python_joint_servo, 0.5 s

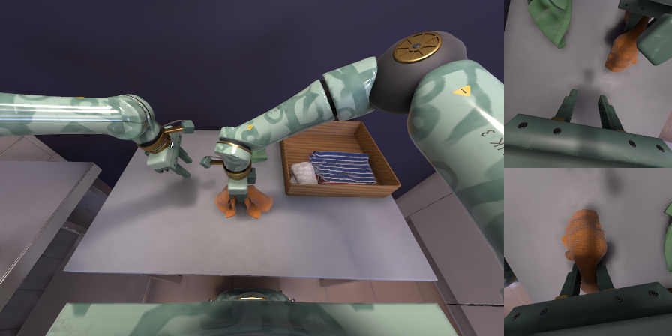R joints 111 -2 -124 94 -96 66 -20, 414 35 872, 0 -1 -100, 100 1 0, 25. L joints 115 51 -120 116 107 -64 -6, 468 198 938, 15 -22 -96, -99 -8 -14, 40. Torso joints 309. Base. Head 0 52. Camera 153 0 1337, 62 0 -79, 0 -100 0
right.servo_j([1.931, -0.042, -2.162, 1.639, -1.672, 1.145, -0.345])
right.gripper.move(0.025)
left.servo_j([2.001, 0.897, -2.093, 2.029, 1.872, -1.122, -0.103])
left.gripper.move(0.040)
torso.move(0.309)
base.move(0.000, 0.000, 0.000)
head.move(0.000, 0.908)

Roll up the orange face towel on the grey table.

right.servo_j([1.831, -0.078, -2.204, 1.419, -1.665, 1.132, -0.482])
right.gripper.move(0.024)
head.move(0.002, 0.907)
